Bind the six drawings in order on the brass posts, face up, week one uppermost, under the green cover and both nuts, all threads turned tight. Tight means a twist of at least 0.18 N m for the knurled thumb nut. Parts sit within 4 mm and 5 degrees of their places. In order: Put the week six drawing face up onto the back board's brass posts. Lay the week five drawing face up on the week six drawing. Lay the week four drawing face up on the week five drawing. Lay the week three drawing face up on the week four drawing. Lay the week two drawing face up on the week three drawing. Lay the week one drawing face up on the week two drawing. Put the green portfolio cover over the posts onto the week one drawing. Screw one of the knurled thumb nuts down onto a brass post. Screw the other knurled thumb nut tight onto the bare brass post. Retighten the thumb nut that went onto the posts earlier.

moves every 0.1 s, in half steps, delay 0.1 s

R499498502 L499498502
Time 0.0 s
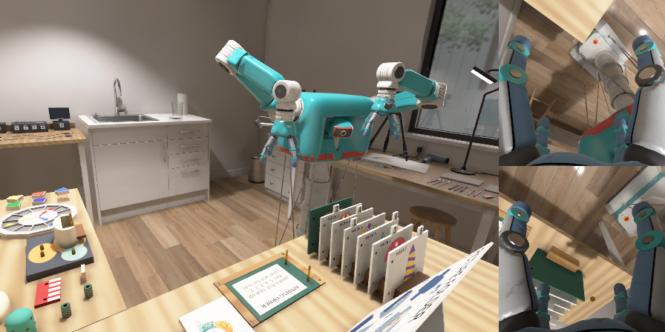C517 R531559469500600501589500546126t500427623i572500623m500572623r428500623e484478518 L626538501500600501411500454126t500573623i573500623m500427623r427500623e686503535

R499492502 L499492502
R499480502e502480501 L499480502e501476503
R500466500e503462499 L499466502e502456505
R499454502e503454502 L499454502e502448505
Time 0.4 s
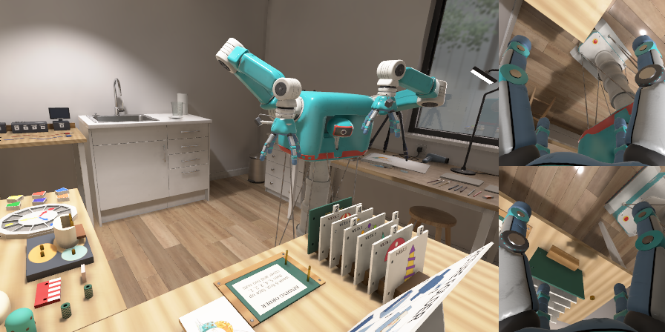C517 R531555469499600500589500547126t500427623i572500623m500572623r428500623e485474518 L625534501500600501411500454126t500573623i573500623m500427623r427500623e686497535

R499446502e503452506 L501446503e499446506
R499450502e503456504 L500450500e500450504
R499456502e502458501 L500456500e499454502
R500460500e501460498 L499460502e501458503
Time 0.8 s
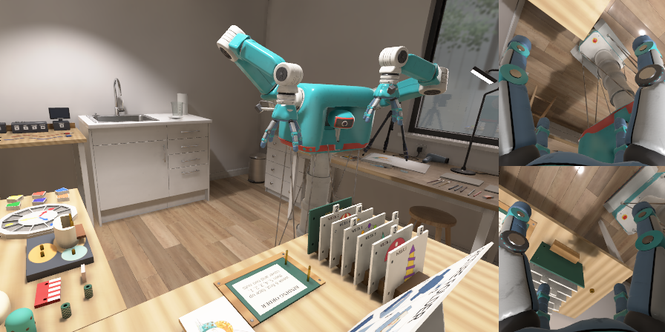C517 R530544469499600501589500546126t500427623i572500623m500572623r428500623e485464519 L626524502500600501411500454126t500573623i573500623m500427623r427500623e686486536

R500460500e501460498 L499460502e501458503
R501460503e502458501 L499460502e501458503
R501460503e502458501 L500460500e501458503
R499464502e501460498 L500464500e502460501
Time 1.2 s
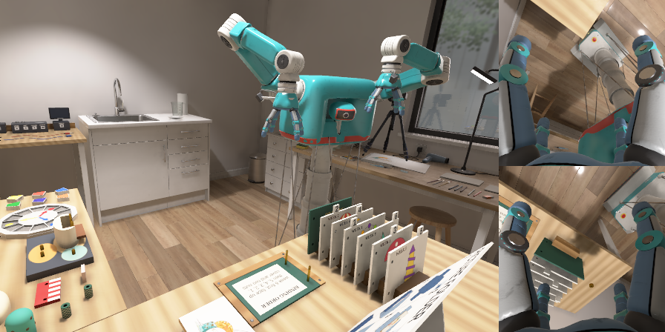C517 R531537469499600500589500546126t500427623i572500623m500572623r428500623e486457519 L626516502500600501411500454126t500573623i573500623m500427623r427500623e686479537

R499476502e503464495 L499474502e502468501
Re502480497 Le502484501
hold
R500496500
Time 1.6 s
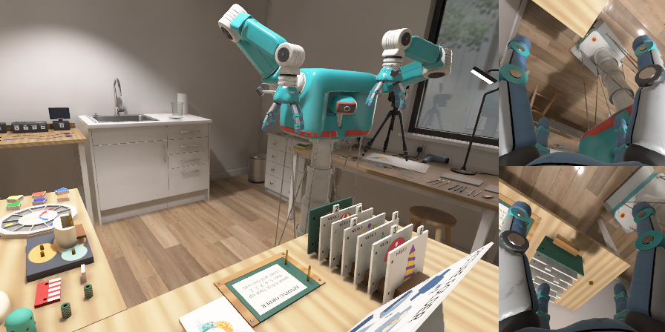C517 R531533470499600501589500546126t500427623i572500623m500572623r428500623e486450518 L626513502500600501411500454126t500573623i573500623m500427623r427500623e686472537

hold
hold
B499500499
B496500494
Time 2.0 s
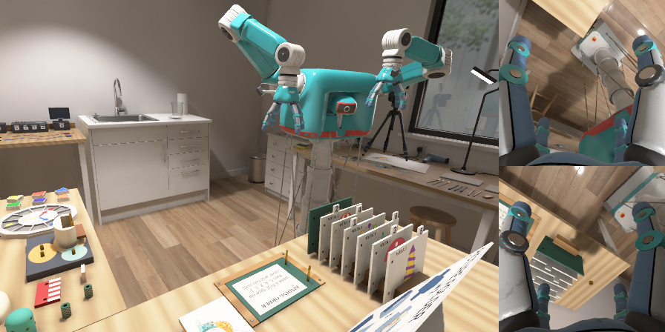C517 R531533469499600501589500546126t500427623i572500623m500572623r428500623e486450518 L626513502500600501411500454126t500573623i573500623m500427623r427500623e686472537

B491500485
B485500474
R495496509 B480500465
B475499456
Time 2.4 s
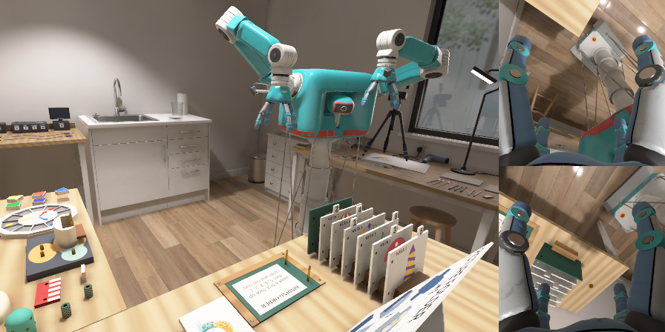C517 R522533480499600501591500541126t500427623i572500623m500572623r428500623e480450531 L618512506500600501409500460126t500573623i573500623m500427623r427500623e681472538

R496498503 L497498501 B469498447
B464498435
B461498423
R497496505 B458497413
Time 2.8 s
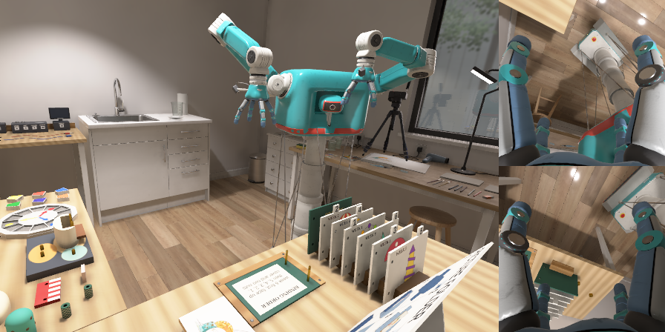C517 R504533505500600501596500529126t500427623i572500623m500572623r428500623e470450562 L603513519500600501404500472126t500573623i573500623m500427623r427500623e669472542

B455497403
L499498502 B453497396
B452496393
B452495392
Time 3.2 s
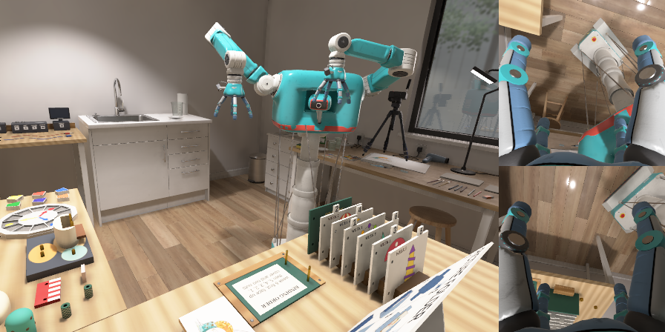C517 R482533548500600501600500507126t500427623i572500623m500572623r428500623e461450610 L582513539500600501400501493126t500573623i573500623m500427623r427500623e652472548

B453494391
R500498500 L501498498 B454494390
R500498500500502500500 B455493392
B456492397
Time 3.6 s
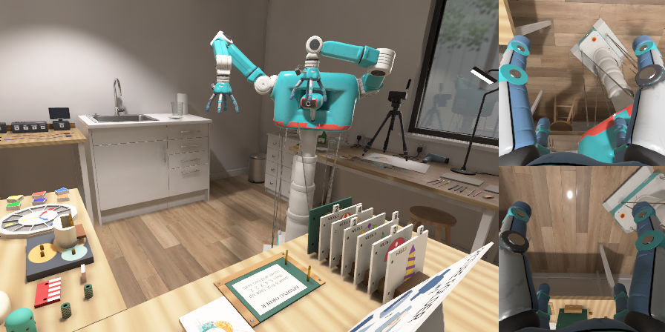C517 R469533596500600501599500484126t500427623i572500623m500572623r428500623e464450661 L564513564501600500401501517126t500573623i573500623m500427623r427500623e634472556

B458491401
B460490407
B464490412
B468488419
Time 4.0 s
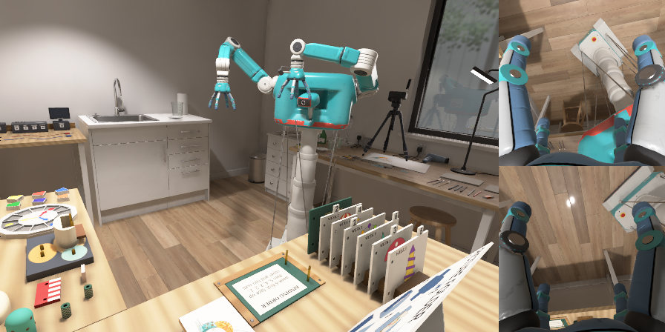C517 R467533636500600500594500465126t500427623i572500623m500572623r428500623e474450701 L555512587501600500406500535126t500573623i573500623m500427623r427500623e621472566

B473488427
B478487435
R500498496 B483487443
L502498497 B488486454
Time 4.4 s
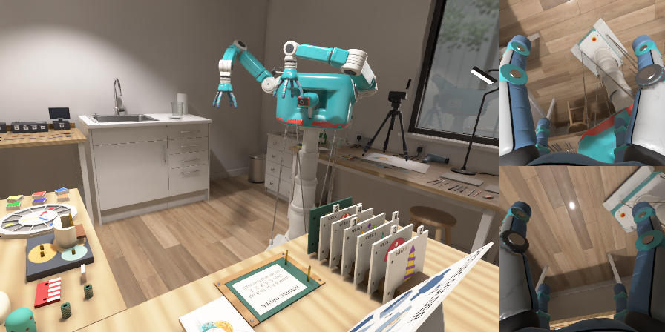C517 R469533659500600500589500454126t500427623i572500623m500572623r428500623e483450723 L550512600501600500411500546126t500573623i573500623m500427623r427500623e614472571

R499498497500498500500 B494485469
B501484478
B509484482
B517483486
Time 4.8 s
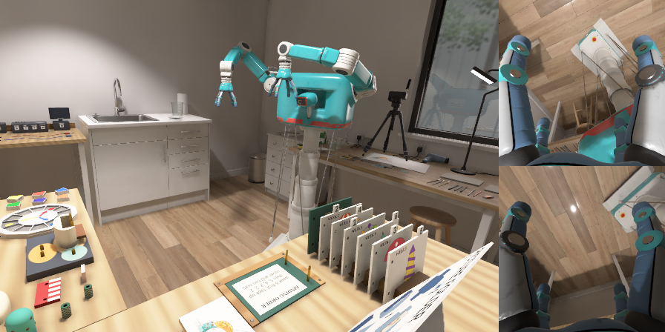C517 R468532672500600500584500445126t500427623i572500623m500572623r428500623e489450734 L542512605500600500417500555126t500573623i573500623m500427623r427500623e602472569

R498500495 L498500495 B525483484
R500500496 L498500495 B533483474
B540483465
R497498501 L496498503 B545482457
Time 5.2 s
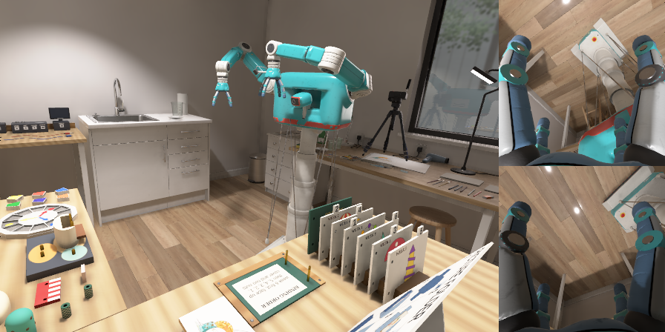C517 R460533676500600500576500435126t500427623i572500623m500572623r428500623e489450735 L525513600501600500424500565126t500573623i573500623m500427623r427500623e580472557

R497498501 B550481451
R499498502 B554480446
B556479443
B557478441
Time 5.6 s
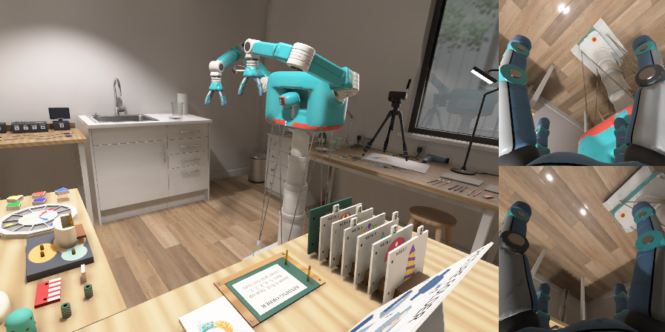C517 R450533686500600500560500420126t500427623i572500623m500572623r428500623e491450738 L497513597501600500440500580126t500573623i573500623m500427623r427500623e541472544

B557476443
B555474446
B553473451
B550471456
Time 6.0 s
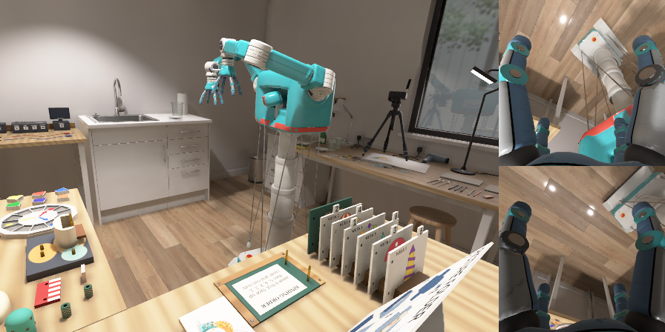C517 R443533698500600500540500409126t500427623i572500623m500572623r428500623e495450739 L468513601501600500460500592126t500573623i573500623m500427623r427500623e499472538

B546470463
B541469471
B536468480
R502498501 B530467490
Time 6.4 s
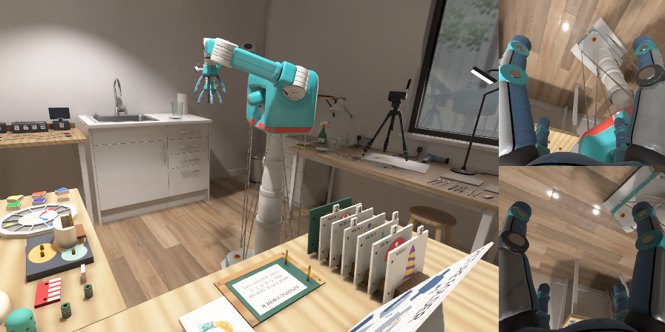C517 R440533707501600500525500403126t500427623i572500623m500572623r428500623e498450739 L449513608501600500475500597126t500573623i573500623m500427623r427500623e470472541

B523466500
L504496500 B514465511
R506496501 B509464520
R505494498 B508465522
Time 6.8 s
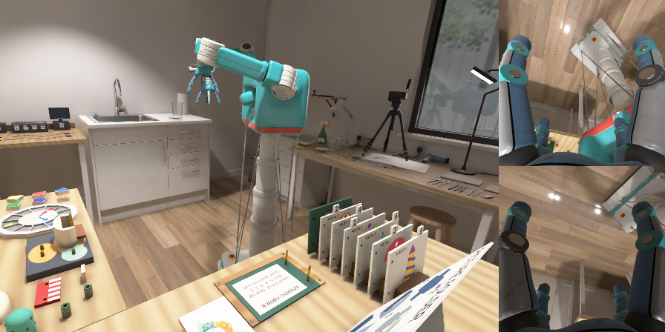C517 R436533708501600500523500403126t500427623i572500623m500572623r428500623e495450739 L444513608501600500478500597126t500573623i573500623m500427623r427500623e463472541

B511465526
B515466536
L495500497 B519466550
B523467561
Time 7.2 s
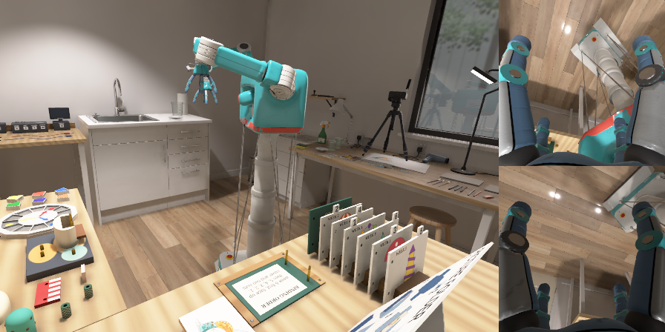C517 R429533704500600500526500403126t500427623i572500623m500572623r428500623e486450737 L439512605501600500475500597126t500573623i573500623m500427623r427500623e460472538

R501498498 B526469568
B530471573
R497498498 B533473581
L499498497 B536474587
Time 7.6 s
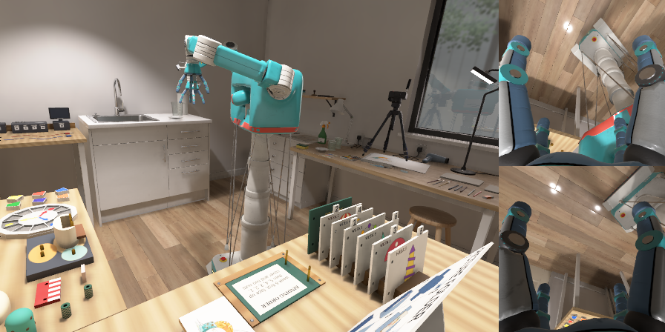C517 R407533688500600500538500408126t500427623i572500623m500572623r428500623e460450728 L431512591501600500463500593126t500573623i573500623m500427623r427500623e460472527

B539477592
L501498498 B543479595
R499498497 B546482599
L499500497500498500500 B548485604
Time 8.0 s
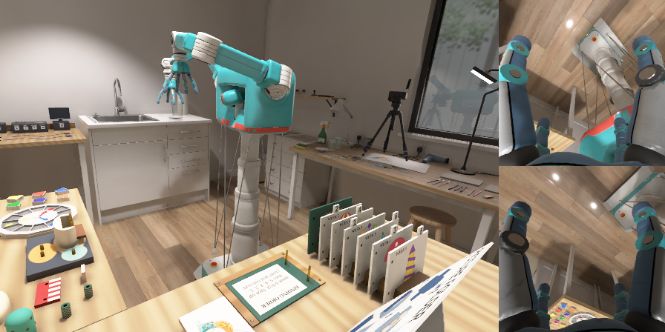C517 R380533659500600500555500416126t500427623i572500623m500572623r428500623e424450708 L421512568501600500446500584126t500573623i573500623m500427623r427500623e462472511

B549487608
L501498498 B551490610
B552494611
B552497612
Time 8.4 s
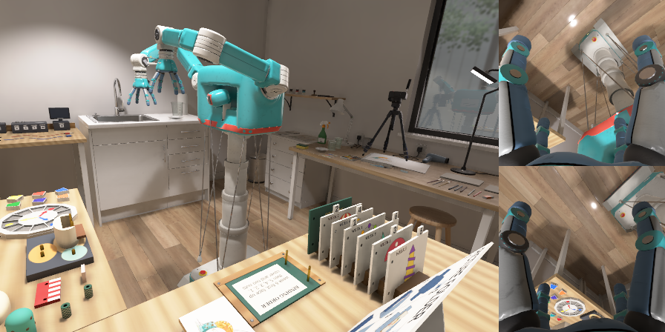C517 R353533617500600500573500432126t500427623i572500623m500572623r428500623e384450675 L415512538501600500427500568126t500573623i573500623m500427623r427500623e468472493

R500498496500498500500 B551500612
B551503607
B551507597
B551509588
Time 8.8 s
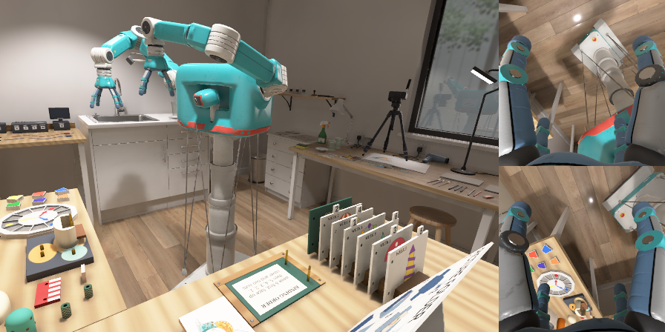C517 R337533567500600500589500454126t500427623i572500623m500572623r428500623e356451638 L418513508501600500411501546126t500573623i573500623m500427623r427500623e479472479

R502498501 B550511578
B549513565
B548515553
R501496503500502500500 L501496503500502500500 B545517549
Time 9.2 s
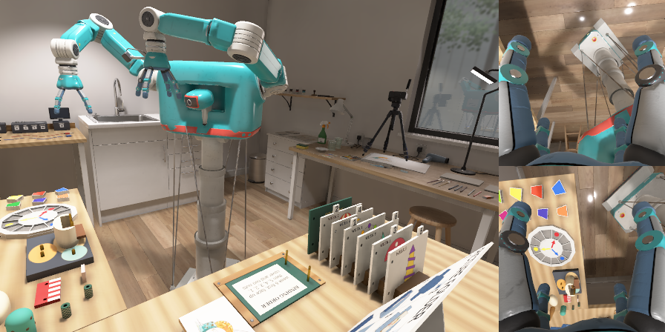C517 R336533510500600501598500481126t500427623i572500623m500572623r428500623e333450582 L430513475500600500402500520126t500573623i573500623m500427623r427500623e498472466

B543518547
B542520543
R502498501 B539521539
B535522535
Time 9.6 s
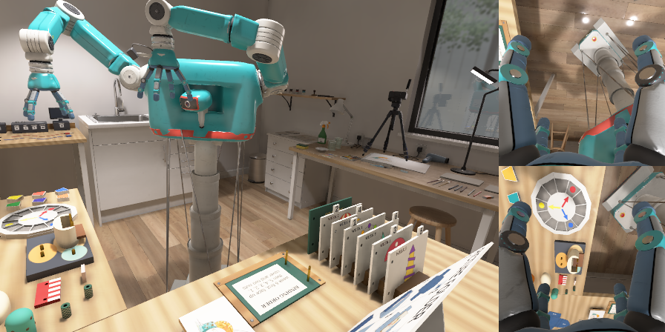C517 R344533467500600501600500500126t500427623i572500623m500572623r428500623e327450536 L443512452500600500400500500126t500573623i573500623m500427623r427500623e511472456

B532524529
B529525522
B525526516
B520527511
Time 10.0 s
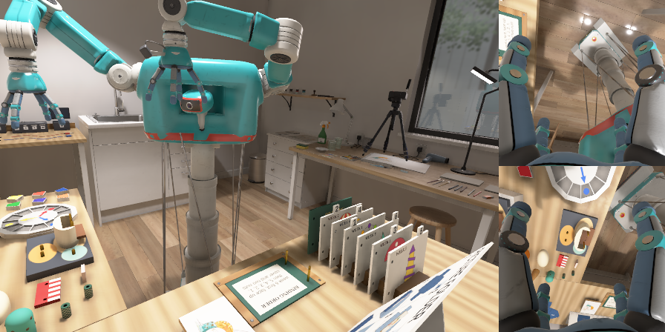C517 R355533436500600501599500515126t500427623i572500623m500572623r428500623e328450500 L455512436500600501401500486126t500573623i573500623m500427623r427500623e523472450

B516528505
R498496508 B512529498
B507530492
B503531486
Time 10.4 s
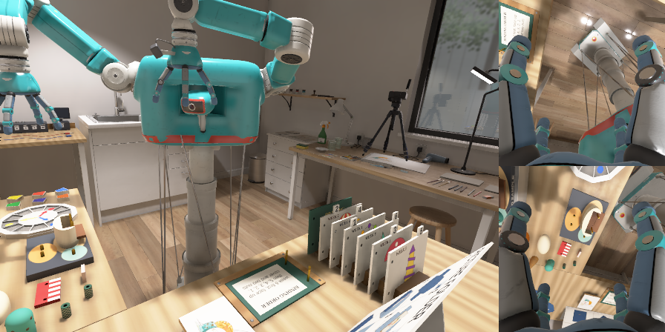C517 R362533421500600501597500522126t500427623i572500623m500572623r428500623e332450480 L462513428500600501402500478126t500573623i573500623m500427623r427500623e530472447

L497496505
hold
L498498503
hold
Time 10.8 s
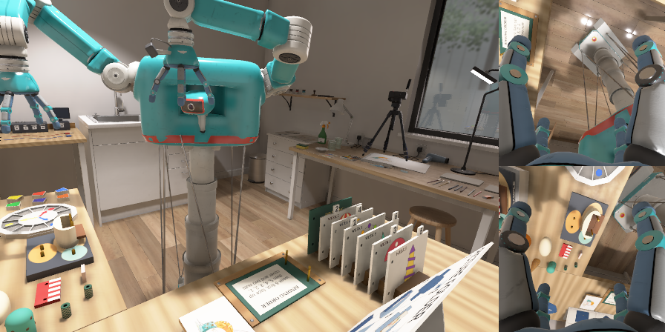C517 R360533424500600501598500519126t500427623i572500623m500572623r428500623e331450483 L460512428500600500402500481126t500573623i573500623m500427623r427500623e528472445

hold
hold
hold
hold
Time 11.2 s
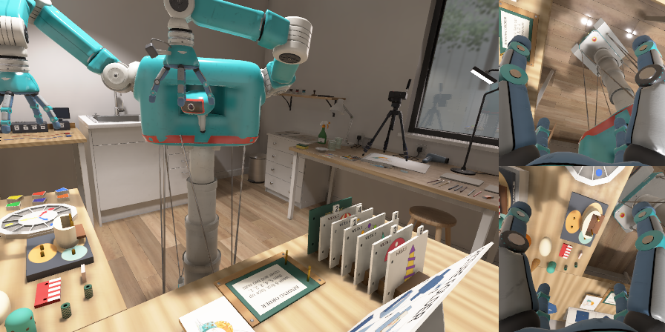C517 R360533424500600501598500519126t500427623i572500623m500572623r428500623e331450483 L460513428500600501402500481126t500573623i573500623m500427623r427500623e528472445

hold
R501500498499500497500t500501500i499500500m500499500r501500500 L504498500499500502500t500499500i499500500m500501500r501500500 B500500500
R504510489492500489500t500509500i491500500m500491500r509500500 L525502496496498516500t500491500i491500500m500509500r509500500
R509522475488502477500t500512500i488500500m500488500r512500500 L548506488491498532500t500488500i488500500m500512500r512500500
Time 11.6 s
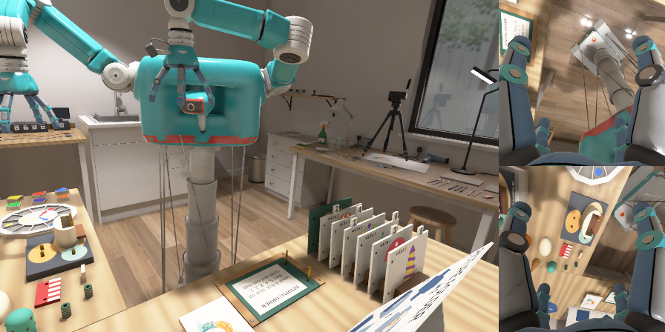C517 R360534423504600498598497519126t500430623i570500624m500570624r430500624e330451484 L462513426495600499402495481126t500571623i570500623m500430623r430500623e533474443

R520530465482502467500t500511500i489500500m500489500r511500500 L565506490487496548500t500489500i489500500m500511500r511500500
R524534461476500461500t500508499i490500499m500490499r510500499 L571506492482494556500t500491500i489500500m500511500r511500500
R528538458472496457500t500506500i490500500m500490500r510500500 L568508490481494558500t500494500i489500500m500511500r511500500
R534540455470494456500t500505500i489500500m500489500r511500500 L560510488481494558500t500495500i489500500m500511500r511500500
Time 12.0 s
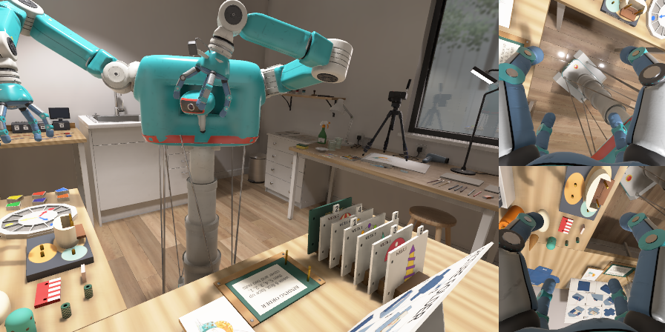C517 R366542414533593483593472523100t500443623i556500623m500556623r444500623e323461483 L476515424457589486413455481100t500557624i556500624m500444624r444500624e564488451

R541540454468492459500t500506500i488500500m500488500r512500500 L557510488480494560500t500495500i489500500m500511500r511500500
R548536458464490462500t500507500i489500500m500489500r511500500 L554510489479494559500t500494500i489500500m500511500r511500500
R560532462459488466500t500508500i489500500m500489500r511500500 L554510489479492559500t500493500i489500500m500511500r511500500
R568530465454486472500t500508500i488500500m500488500r512500500 L552512488480490560500t500492500i488500500m500512500r512500500
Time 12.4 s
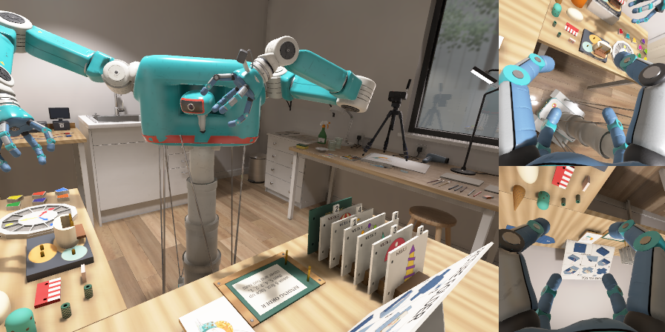C517 R377549404557575467581454537083t500449623i545500623m500545623r455500623e318472480 L486517422428563472438423486083t500552624i545500624m500455624r455500624e583504465

R579524466452484480500t500508500i488500500m500488500r512500500 L555516487481488558500t500491500i488500500m500512500r512500500
R586516470450482488500t500508500i488500500m500488500r512500500 L561516486481486558500t500491500i488500500m500512500r512500500
R591508477448482494500t500511500i487500500m500487500r513500500 L566518484483480559500t500489500i487500500m500513500r513500500
R592504483449486501500t500512500i488500500m500488500r512500500 L572522483486476558500t500488500i488500500m500512500r512500500
